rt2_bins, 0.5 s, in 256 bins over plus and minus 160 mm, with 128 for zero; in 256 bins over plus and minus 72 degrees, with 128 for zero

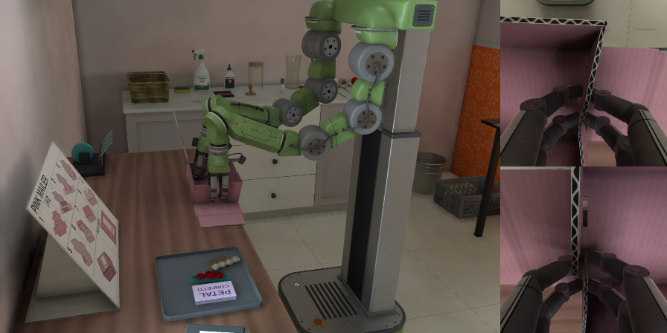R 559 -80 823, 22 -1 -98, 2 100 0, 0, tips 19 -5 147, 18 10 147, -18 6 145, -18 -7 145. L 533 122 826, 2 0 -100, 3 100 0, 0, tips 17 7 146, 18 -7 146, -18 -9 145, -18 4 144. Base. Camera 783 1514 1475, -23 -90 -36, -97 24 2

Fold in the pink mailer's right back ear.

0 128 128 128 128 128 128 255 128 128 128 128 128 128 128 128 128 128 128 128 125 128 122 128 128 128 255 128 128 128 128 128 128 128 128 128 128 128 128 128 128 128
